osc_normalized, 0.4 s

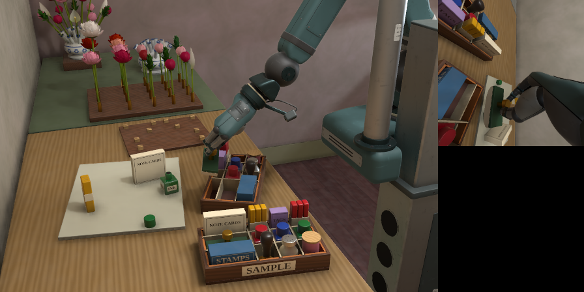R 83 501 150, 46 36 -81, -60 80 1, 7, tips 16 31 125, 16 63 125, 7 43 69. Base. Camera -868 775 637, 86 -26 -44, -30 -95 -2

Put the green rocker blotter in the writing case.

[-0.064, -0.191, -0.058, -0.171, 0.227, -0.216, 1.00, 0.000, 0.000, 0.000, 0.000, 0.000, 0.000, 0.000, 0.000, 0.000, 0.000, 0.000, 0.000]
